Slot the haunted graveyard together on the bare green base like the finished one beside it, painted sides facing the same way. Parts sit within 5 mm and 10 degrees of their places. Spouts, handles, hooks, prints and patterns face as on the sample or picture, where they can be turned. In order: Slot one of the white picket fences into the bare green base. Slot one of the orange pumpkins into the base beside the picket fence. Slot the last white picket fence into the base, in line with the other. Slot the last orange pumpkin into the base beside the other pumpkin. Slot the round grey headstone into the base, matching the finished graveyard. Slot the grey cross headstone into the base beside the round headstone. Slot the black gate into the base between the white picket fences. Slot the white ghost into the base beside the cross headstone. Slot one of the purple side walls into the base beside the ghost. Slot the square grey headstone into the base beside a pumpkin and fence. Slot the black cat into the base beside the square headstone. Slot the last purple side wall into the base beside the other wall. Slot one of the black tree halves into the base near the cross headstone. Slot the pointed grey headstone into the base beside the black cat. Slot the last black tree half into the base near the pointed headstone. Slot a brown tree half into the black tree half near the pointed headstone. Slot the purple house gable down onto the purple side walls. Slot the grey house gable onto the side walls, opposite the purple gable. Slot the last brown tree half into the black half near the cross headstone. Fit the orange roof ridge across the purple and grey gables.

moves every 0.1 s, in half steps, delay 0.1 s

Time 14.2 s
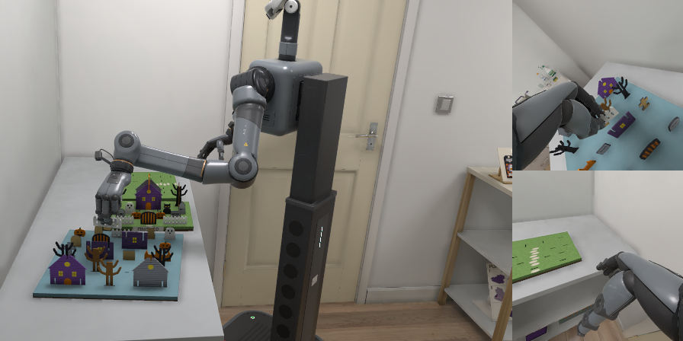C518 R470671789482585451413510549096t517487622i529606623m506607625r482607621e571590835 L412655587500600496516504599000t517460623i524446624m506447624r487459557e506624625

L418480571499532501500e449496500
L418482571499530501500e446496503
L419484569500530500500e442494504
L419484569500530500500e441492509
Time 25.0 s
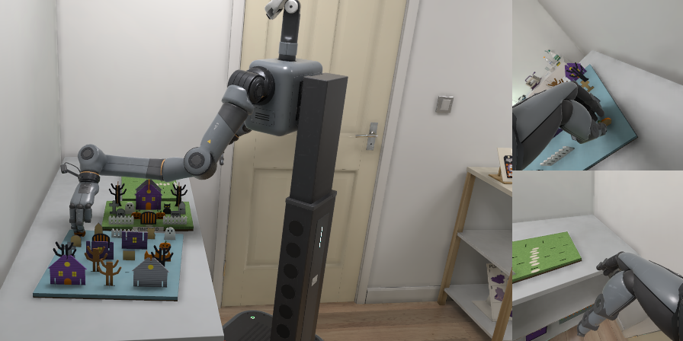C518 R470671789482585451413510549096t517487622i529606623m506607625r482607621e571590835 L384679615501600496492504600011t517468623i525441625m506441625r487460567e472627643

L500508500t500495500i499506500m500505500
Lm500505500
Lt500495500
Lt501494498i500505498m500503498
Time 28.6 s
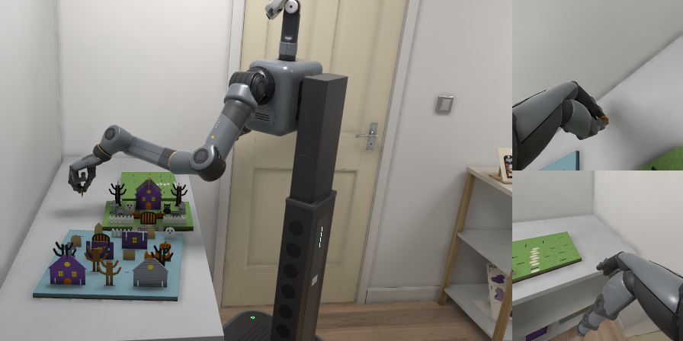C518 R470671789482585451413510549096t517487622i529606623m506607625r482607621e571590835 L371666663494600498599506516000t517462623i524448625m506448624r486458556e479621628

L496500538500538500500
L497498540500538500500
L500496540501538501500
L500498540501538501500
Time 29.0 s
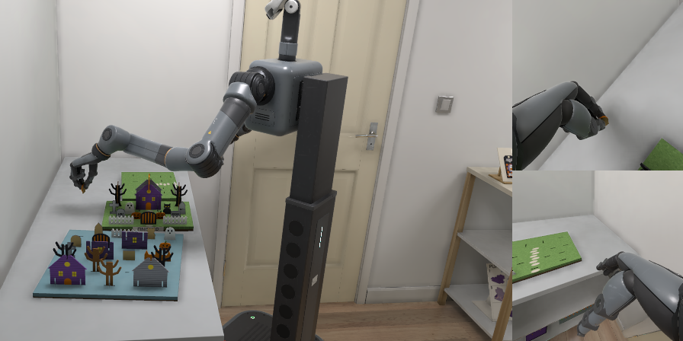C518 R470671789482585451413510549096t517487622i529606623m506607625r482607621e571590835 L370666672494600499599506487000t517462623i524448625m506448624r486458556e476617625

L501498538500538500500
L504498538501538499500
L509500540501538499500
L510500538500538500500
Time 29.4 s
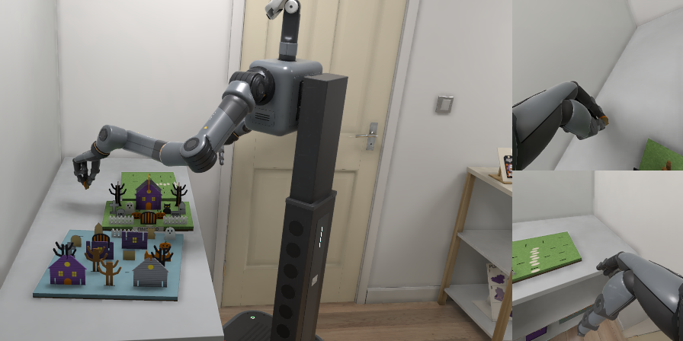C518 R470671789482585451413510549096t517487622i529606623m506607625r482607621e571590835 L370665680494600502591506460000t517462623i524448625m506448624r486458556e472613623

L511498537500538500500
L516498535500538500500
L518498535503538500500
L520500534501538499500
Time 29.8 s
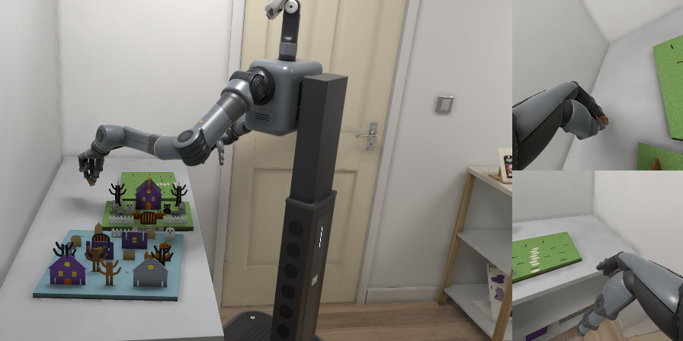C518 R470671789482585451413510549096t517487622i529606623m506607625r482607621e571590835 L372665688494600503578506438000t517462623i524448625m506448624r486458556e467607622

L520498534500538500500
L523500531500538500500
L524500530500538500500
L527500530501538499500
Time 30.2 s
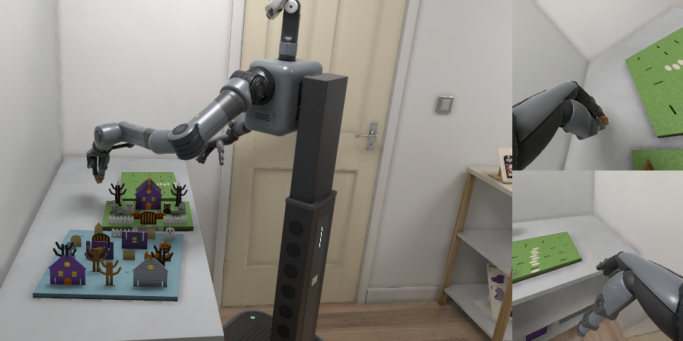C518 R470671789482585451413510549096t517487622i529606623m506607625r482607621e571590835 L377665696495600505554507416000t517461623i524448625m506448624r486458556e463603622

L528498528501538499500
L530500524500538500500
L530500524500538500500
L533500524500538500500
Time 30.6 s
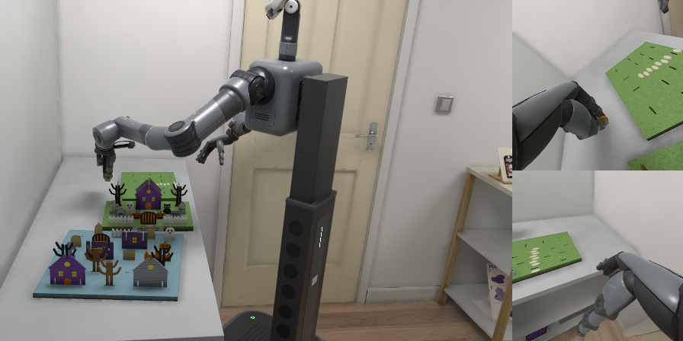C518 R470671789482585451413510549096t517487622i529606623m506607625r482607621e571590835 L383665702497600507528507404000t517462623i524448625m506448624r486458556e460602624

L533500524500538500500
L533502521501538499500
L533500521501538499500
L533500521499538499500
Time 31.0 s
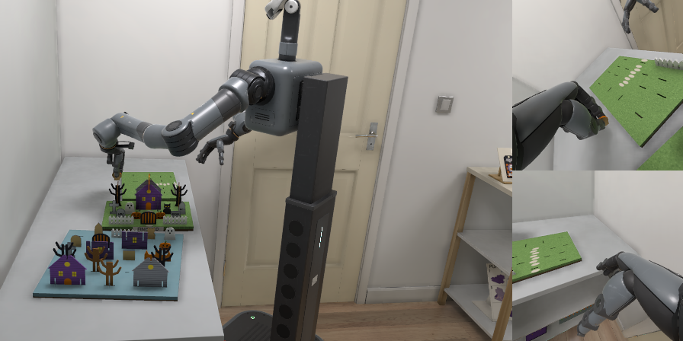C518 R470671789482585451413510549096t517487622i529606623m506607625r482607621e571590835 L391665707499600508500508400000t517461623i524448625m506448624r486458556e457603627

L533500521499538499500
L533500521500538500500
L533500521500538500500
L533500521500536500500
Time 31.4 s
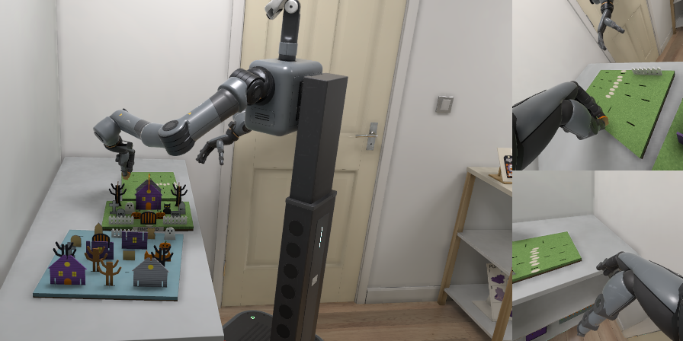C518 R470671789482585451413510549096t517487622i529606623m506607625r482607621e571590835 L398665712501600508471508405000t517462623i524448625m506448624r486458556e454604631

L533500521501536499500
L533502521500538497500
L533500521499538499500
L534500523500538500500
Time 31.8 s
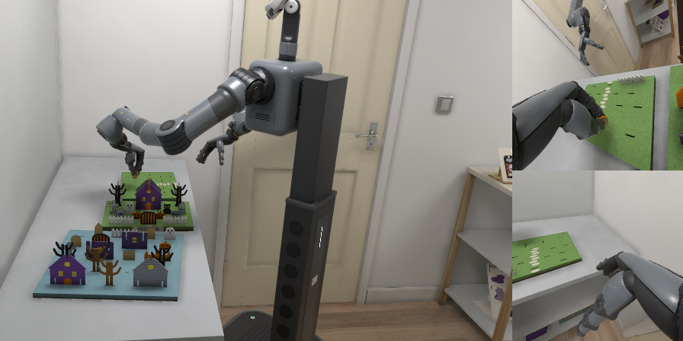C518 R470671789482585451413510549096t517487622i529606623m506607625r482607621e571590835 L405665717504600508446508416000t517461623i524448625m506448624r486458556e451605636

L533500521500538500500
L533502521500538500500
L534504523499538499500
L534506523499538499500
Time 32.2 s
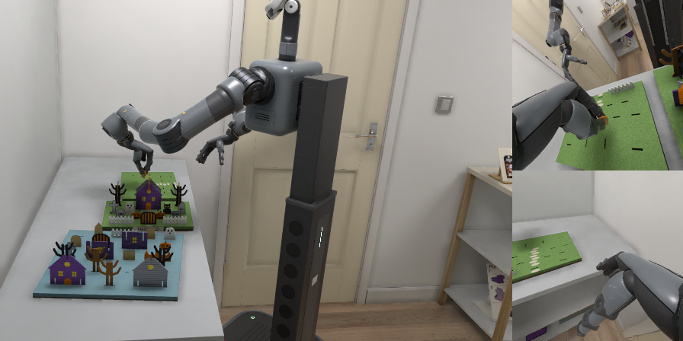C518 R470671789482585451413510549096t517487622i529606623m506607625r482607621e571590835 L412666722506600506424508436000t517461623i524448625m506448624r486458556e448606642

L533506521500538500500
L534506523500538500500
L534510523500536500500
L538520524499532499500
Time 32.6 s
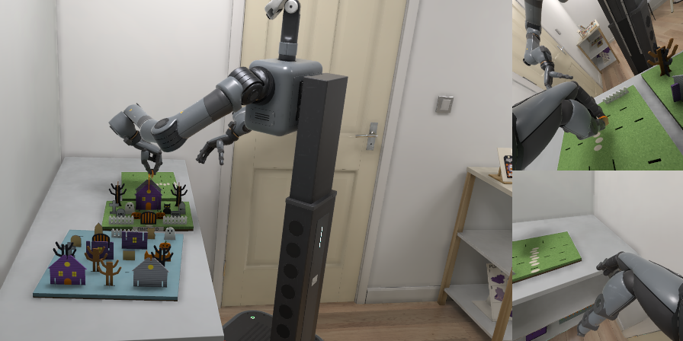C518 R470671789482585451413510549096t517487622i529606623m506607625r482607621e571590835 L420667726508600504409509460000t517461623i524448625m506448624r486458556e445607650

L541532527499526499500
L534538523500516500500
L518534513
L507524504500502500500
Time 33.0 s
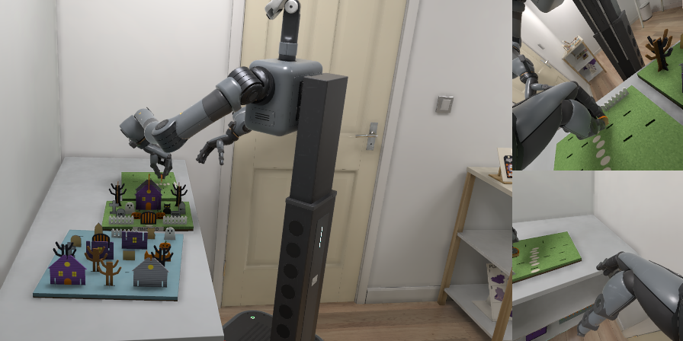C518 R470671789482585451413510549096t517487622i529606623m506607625r482607621e571590835 L428673732509600502403509479000t517461623i524448625m506448624r486458556e445610657

L501510499
hold
hold
hold
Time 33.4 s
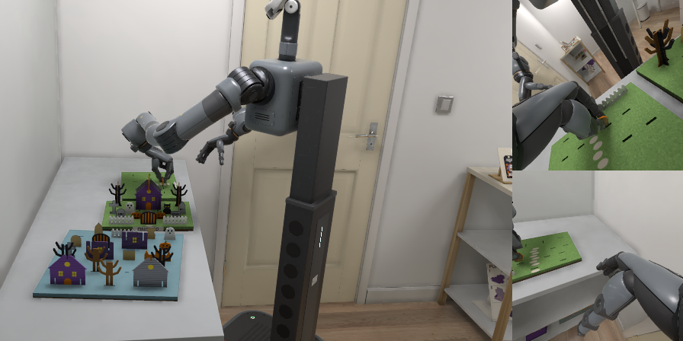C518 R470671789482585451413510549096t517487622i529606623m506607625r482607621e571590835 L428676732509600502402509480000t517461623i524448625m506448624r486458556e445611658

L503502500500498500500
L504506499500494503500
L504508499
L501508499499498501500
L500508500
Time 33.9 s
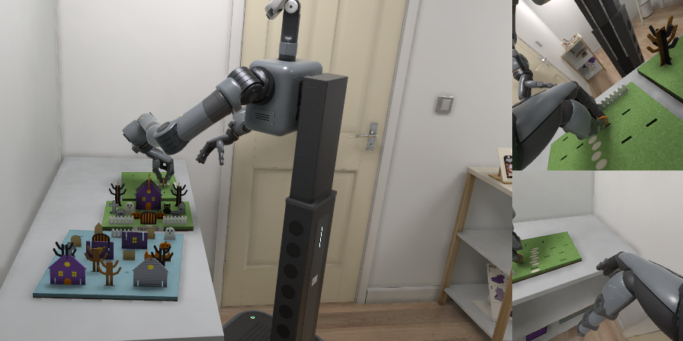C518 R470671789482585451413510549096t517487622i529606623m506607625r482607621e571590835 L429677732507600502403508477000t517461623i524448625m506448624r486458556e446612657

L501510501
L501510501
L500512500t506473487m500512493
L500512500
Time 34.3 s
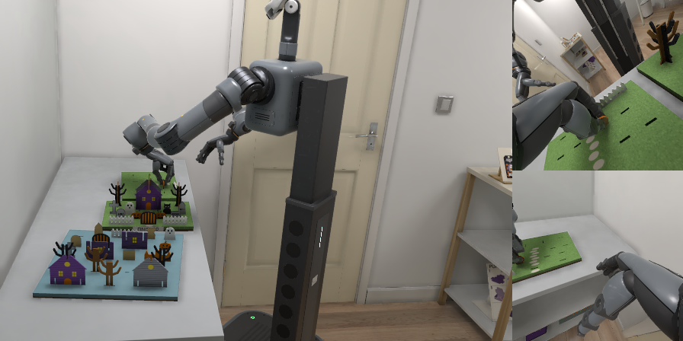C518 R470671789482585451413510549096t517487622i529606623m506607625r482607621e571590835 L429679732507600502403507477000t517461623i524448625m506448624r486458556e446612658

L500512500
L499510499
hold
hold
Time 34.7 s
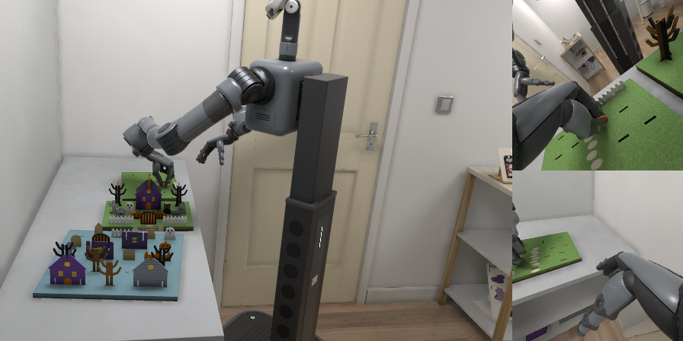C518 R470671789482585451413510549096t517487622i529606623m506607625r482607621e571590835 L429681732507600502403508477000t517461623i524448625m506448624r486458556e447613658

Lt502486495i499509497m500506497
L501502499t500499500i500501500m500501500
Lt500501500i500499500m500499500
L499502499t500501500i500498500m500498500
L499500499t500501499i500498499m500498499
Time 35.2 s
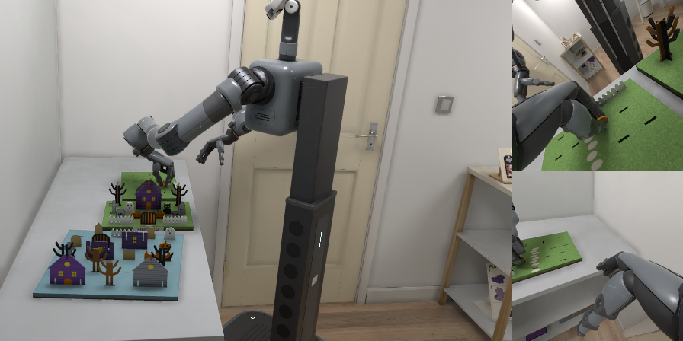C518 R470671789482585451413510549096t517487622i529606623m506607625r482607621e571590835 L429681732507600502403507477000t517464623i524446625m506447624r486458556e447613658

L500496500t500502500i500497500m500497500
L500486500t500509500i501489499m500490500r500501504
L500472497t500510501i501489500m500489501r500501505
L496452490t500506500r500501505e489478477
